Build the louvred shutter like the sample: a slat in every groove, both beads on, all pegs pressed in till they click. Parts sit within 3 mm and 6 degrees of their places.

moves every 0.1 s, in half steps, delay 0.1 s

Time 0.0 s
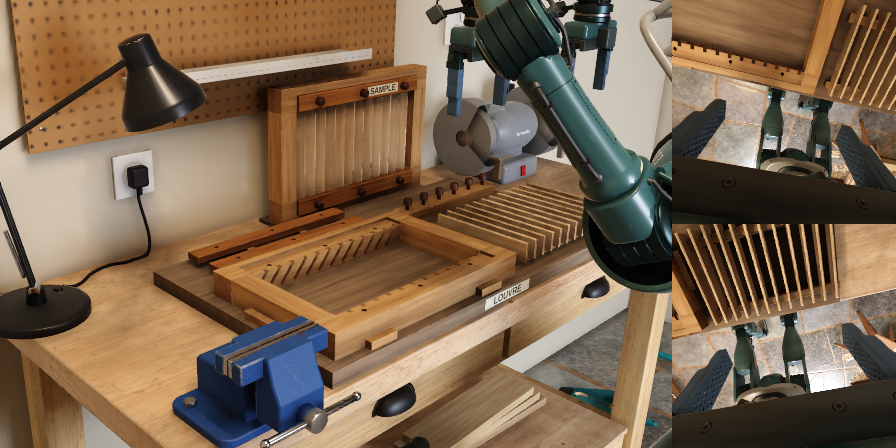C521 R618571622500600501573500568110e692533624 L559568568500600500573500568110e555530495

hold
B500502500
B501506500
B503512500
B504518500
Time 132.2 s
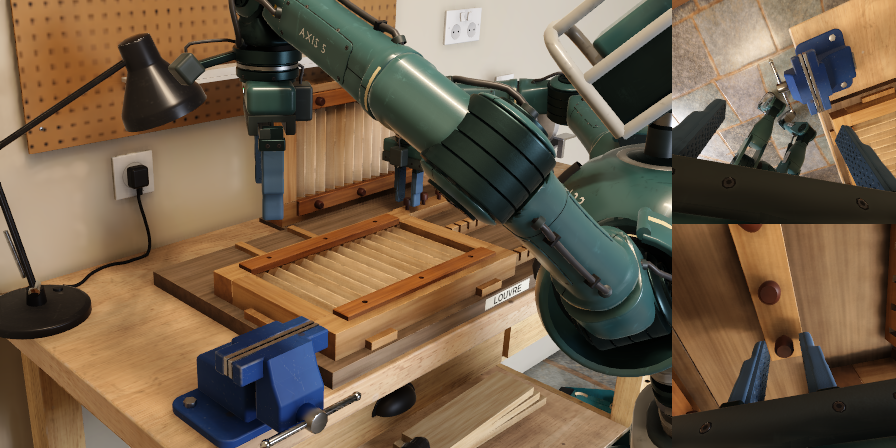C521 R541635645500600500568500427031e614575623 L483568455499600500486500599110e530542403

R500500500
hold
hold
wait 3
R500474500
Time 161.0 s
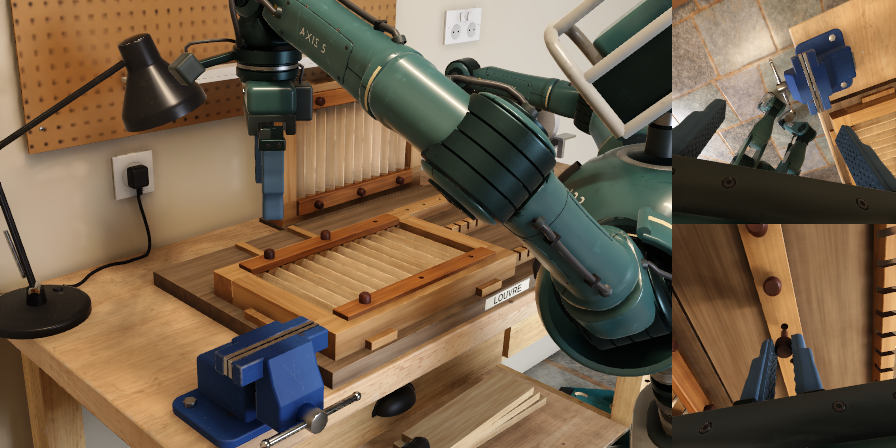C521 R570624671499600500568501427016e628580624 L483568455499600500486500599110e530542403

R480474417
R475492400
R474500394
R474502394
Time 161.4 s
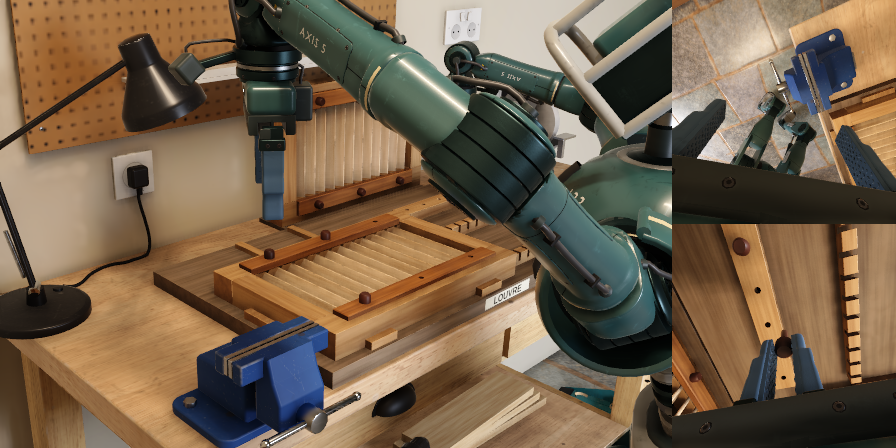C521 R566616656500600501568501427016e632580623 L483568455499600500486500599110e530542403

R476502394e504496499
R474502394e496490499
R474502394e490490500
R474502394e482486501
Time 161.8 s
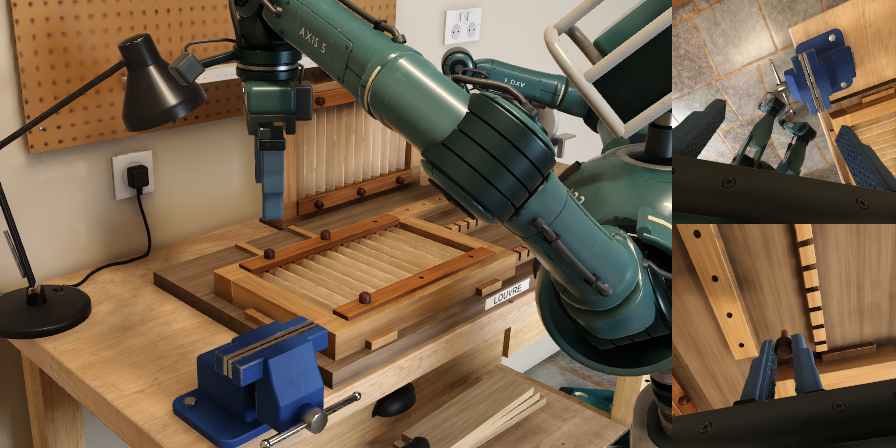C521 R560616633500600502568501427016e633580623 L483568455499600500486500599110e530542403

R474500394e476478500
R474500394e470472499
R475502396
R474502396
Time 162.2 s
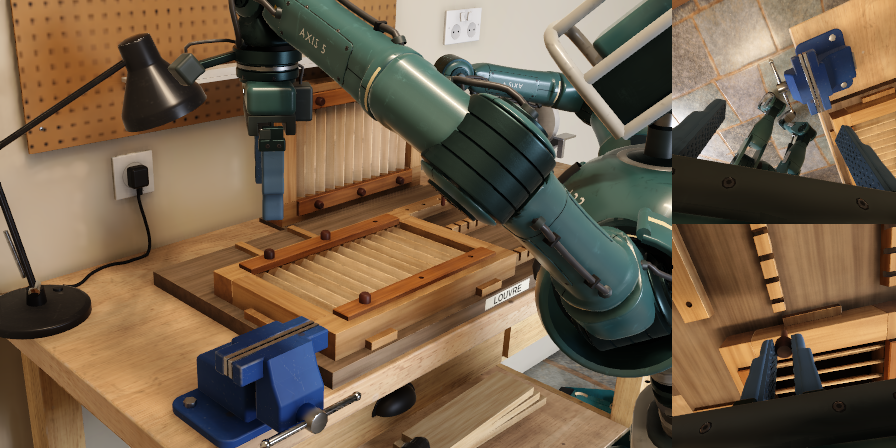C521 R554616610499600502568502427016e628575623 L483568455499600500486500599110e530542403

R474502396
R474500396
R475500396e434458482
R475500396e431454476
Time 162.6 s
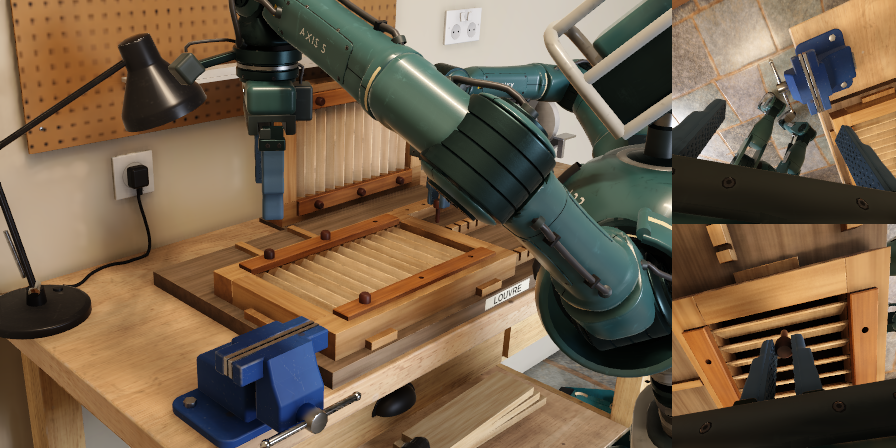C521 R548616587499600502568502427016e615568621 L483568455499600500486500599110e530542403

R475500398498500500500e426456469
R473500398e421462464
R473500398e418464455
R473500398e420466449
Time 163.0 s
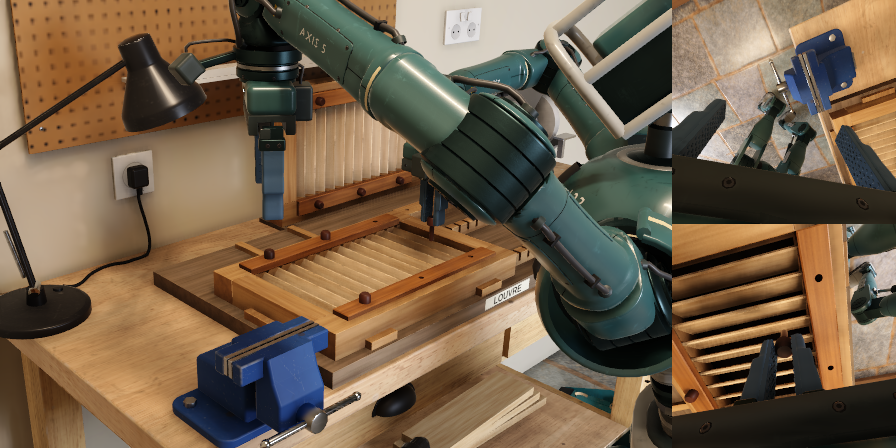C521 R543616565499600501568501427016e599558615 L483568455499600500486500599110e530542403

R474504404e426472446
R483520434
R492532466
R498524489
